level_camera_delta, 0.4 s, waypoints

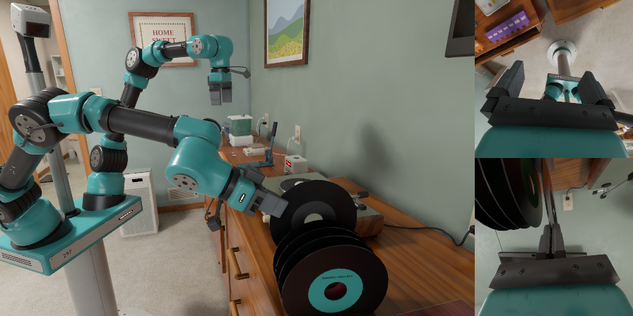R 73 254 485, 87 49 4, -7 5 100, 1. L -63 91 1044, 0 100 0, -34 0 -94, 94. Camera 461, -1 30 96, 100 3 0

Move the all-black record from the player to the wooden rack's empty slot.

R500514491500501500499
